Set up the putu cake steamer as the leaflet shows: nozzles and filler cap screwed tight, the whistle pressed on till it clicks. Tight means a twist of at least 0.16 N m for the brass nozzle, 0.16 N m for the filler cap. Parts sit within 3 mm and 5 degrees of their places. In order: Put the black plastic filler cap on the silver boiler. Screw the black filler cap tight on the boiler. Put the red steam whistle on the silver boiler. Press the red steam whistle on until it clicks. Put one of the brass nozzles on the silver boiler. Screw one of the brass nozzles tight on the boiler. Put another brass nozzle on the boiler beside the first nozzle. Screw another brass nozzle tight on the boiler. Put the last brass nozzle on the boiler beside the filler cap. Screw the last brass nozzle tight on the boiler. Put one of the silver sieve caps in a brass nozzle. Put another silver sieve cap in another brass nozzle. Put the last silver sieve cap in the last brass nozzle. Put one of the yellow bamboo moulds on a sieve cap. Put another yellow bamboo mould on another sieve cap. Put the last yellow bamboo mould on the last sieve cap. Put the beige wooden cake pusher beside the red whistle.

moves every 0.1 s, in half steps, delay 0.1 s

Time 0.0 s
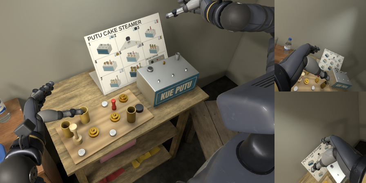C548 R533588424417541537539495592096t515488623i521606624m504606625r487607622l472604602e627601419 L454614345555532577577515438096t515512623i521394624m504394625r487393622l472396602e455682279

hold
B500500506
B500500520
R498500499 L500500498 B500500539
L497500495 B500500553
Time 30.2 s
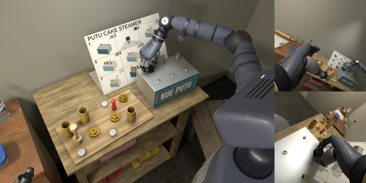C548 R519679450500600500428500430035t516521624i524570625m506571625r490540563l479540558e603629433 L462614287535532588590515458096t515512623i521394624m504394625r487393622l472396602e469683230

R500500502502576500500i498488497m500488496r500500497l500500498
R502500501502590500500t503526492i498487496r500500497l500500498
R502500501500588502500t503528491i498486496m499487495l500500498
R500500502500584502500t503527492m499486495r500501497l500501498
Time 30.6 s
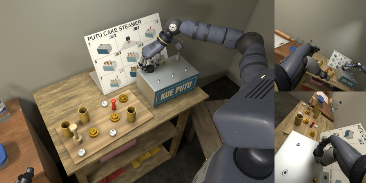C548 R519679450501600501403501476034t515522624i524570625m507571625r490540560l479540555e615629431 L462614287535532588590515458096t515512623i521394624m504394625r487393622l472396602e469683230

R500500500500580500500e523490492
R500500500500580500500
R502500500500580500500r499501499l500501498
R502500500500584500500
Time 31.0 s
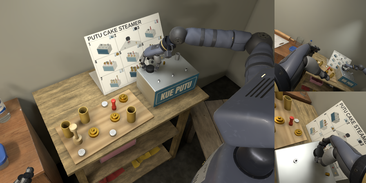C548 R518680450500600500407500536034t515522624i524570625m506571625r490541557l479541552e620628430 L462614287535532588590515458096t515512623i521394624m504394625r487393622l472396602e470683230

R502500500500590500500
R502500500500596500500r500502499
R502500500500602498500
R502500500500606498500
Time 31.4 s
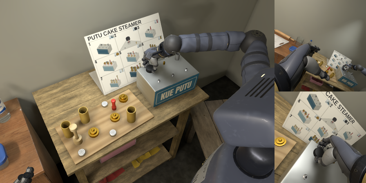C548 R518680450499600500450500586034t516522624i524570625m506571625r490542556l478541551e613627432 L462614287535532588590515458096t515512623i521394624m504394625r487393622l472396602e470683230

R502500500500608498500e399484508
R502500500500610498500
R502500500500608498500e402486495
R503500497500586498500e426480491
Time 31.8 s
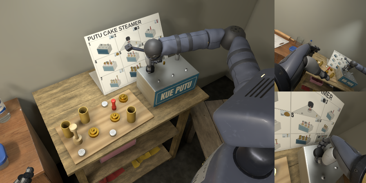C548 R518680450500600500528500596034t515522624i525570625m506572625r490543556l478542551e592624434 L461614287535532588590515458096t515512623i521394624m504394625r487393622l472396602e470683230

R503498497500544500500t507526492
R503498497500514500500t510526492i496486496
R505498497
hold
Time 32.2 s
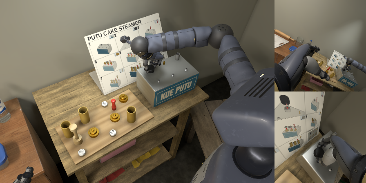C548 R518680450500600500563500578033t511523624i526569625m506572625r490543556l478542551e582622432 L461614287535532588590515458096t515512623i521394624m504394625r487393622l472396602e470683230

R503498497498508500500e498492499
R503498497498522500500t510527492e482480494
R503498497498530500500e475476492
R503498497500526500500t513527492i496485496
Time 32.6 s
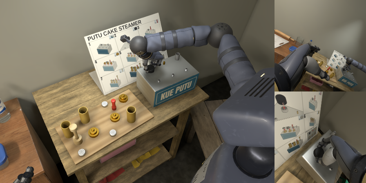C548 R518680450500600500569500573033t511523624i525569625m506572625r490543556l478542551e580620432 L461614288535532588590515458096t515512623i521394624m504394625r487393622l472396602e470683230

R503498497500518500500t508515497i497492498m500492498e486486495
R503498497498508500500t502501500i500499500m500499500
R503498497498502500500t502499500i500501500m500501500
R503498497498500500500t502498500i500502500m500503500e500492498
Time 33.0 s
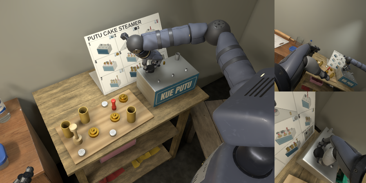C548 R518680450500600500577500564034t509522624i526570625m507572625r490543556l478542551e577617431 L461614287535532588590515458096t515512623i521394624m504394625r487393622l472396602e470683230

Rt502497500i500503500m500504500
R498500500t502494500i499507500m500507500r500499502l500499501
Rt503493500i499508500r500498504l500499503
Rt503495501r500497505l501498506
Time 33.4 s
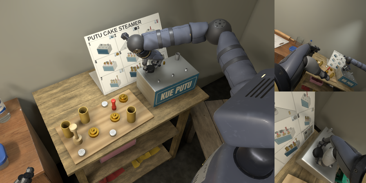C548 R519679450500600500577500564042t511518624i526574626m507576625r490543556l478541551e577616430 L462614287535532588590515458096t515512623i521394624m504394625r487393622l472396602e470683230

Ri499502500r500499506
R500498500t502506500i499496500m500496500r500499507l501499506
R500484500i499489500m500495500
R500468498502500501500i500495500m500495500e503478495
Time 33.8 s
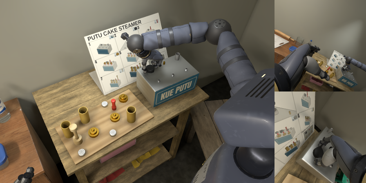C548 R519679450500600500577500564050t514514625i524579626m507579625r490540563l479539557e577616430 L462614287535532588590515458096t515512623i521394624m504394625r487393622l472396602e470683230

R491468490507496504500t501504500i500494500m500495500e502466491
R480476478511490510500t500504500m500495500e498472492
R474488471515482511500m500496500
R474498469517476512500t500501500m500499500
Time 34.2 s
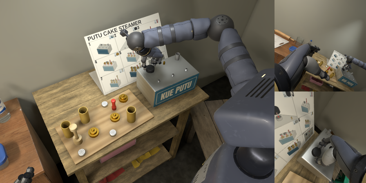C548 R516673448496600504575500567036t515521624i524571626m507572625r490540566l479539560e577610429 L462614287535532588590515458096t515512623i521394624m504394625r487393622l472396602e470683230

R472502470517472512500t500504499i500497499m500498499r500500499l500500499
R472502470517470512500t500502500i500499500m500499500r499500500l499500500
R472502470519470512500t500503500i500498500m500498500r500500499l500500499
R472504470519470510500t501507499i499497499m500496499r500501498l500500498
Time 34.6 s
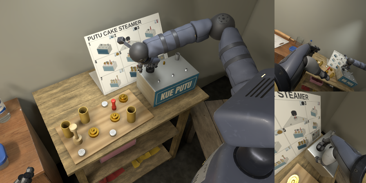C548 R510673442485598516559496580030t515524624i524568625m507569625r490540566l479539559e578609429 L462614287535532588590515458096t515512623i521394624m504394625r487393622l472396602e470683230

R472506470514470505500t500500501i500501500m499500500r500500501l501500500
R473506472508472500500m500501500r500500501
R471506474505472497500t499496501
R471506474503470495500
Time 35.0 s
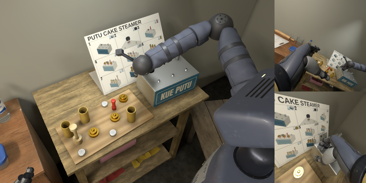C548 R503674435477595522540489591028t515526625i524568625m506568625r490540566l479539559e576609428 L462614287535532588590515458096t515512623i521394624m504394625r487393622l472396602e470683230

R471506472503470495500
R471506472505470497500
R471506472505470497500
R471508472505472497500
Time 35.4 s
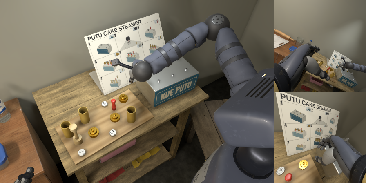C548 R496676429475595520518484597030t515524625i524569625m506569625r490540566l479539559e572609428 L462614287535532588590515458096t515512623i521394624m504394625r487393622l472396602e470683230

R471508472505472497500
R471508472505470497500
R471508474505470497500e486494493
R471510474503472495500
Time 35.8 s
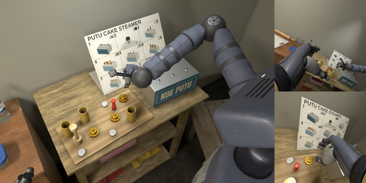C548 R490677423474595518495480598030t515524625i524569625m506569625r490540566l479539559e569610427 L462614287535532588590515458096t515512623i521394624m504394625r487393622l472396602e470683230

R471510474500472490500
R469512475496470483500
R470514476495470479500
R472518478493470479500
